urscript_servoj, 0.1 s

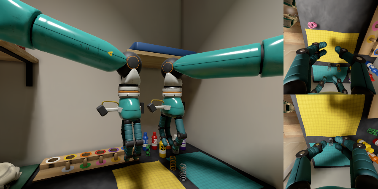R joints 99 40 -68 72 85 -90 31, 587 -95 123, 1 1 -100, 93 37 1, 21, tips 0 -19 145, 12 18 146, -12 18 147. L joints 115 39 -92 83 -79 75 88, 533 34 123, 1 0 -100, 93 37 0, 21, tips 0 19 145, 12 -18 147, -12 -18 147. Torso joints 431. Base. Head 0 0. Camera 193 0 279, 100 0 0, 0 -100 0
servoj([1.7282, 0.7041, -1.1908, 1.2598, 1.4899, -1.5774, 0.5368]) # right
rq_move(213) # right
set_thumb([0.000, -0.019, 0.145]) # right
set_index([0.012, 0.018, 0.146]) # right
set_middle([-0.012, 0.018, 0.147]) # right
servoj([1.9993, 0.6853, -1.6118, 1.4450, -1.3714, 1.3135, 1.5282]) # left
rq_move(213) # left
set_thumb([0.000, 0.019, 0.145]) # left
set_index([0.012, -0.018, 0.147]) # left
set_middle([-0.012, -0.018, 0.147]) # left
set_torso([0.431])
set_base([0.000, 0.000, 0.0000])
set_head([-0.0013, 0.0010])

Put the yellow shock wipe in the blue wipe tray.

servoj([1.7139, 0.6960, -1.1958, 1.2534, 1.4776, -1.5649, 0.5344]) # right
rq_move(212) # right
set_thumb([0.000, -0.020, 0.145]) # right
set_index([0.012, 0.019, 0.147]) # right
servoj([1.9836, 0.6711, -1.6150, 1.4238, -1.3733, 1.3079, 1.5174]) # left
set_thumb([0.000, 0.020, 0.146]) # left
set_base([0.000, 0.000, -0.0002])
set_head([-0.0015, 0.0027])
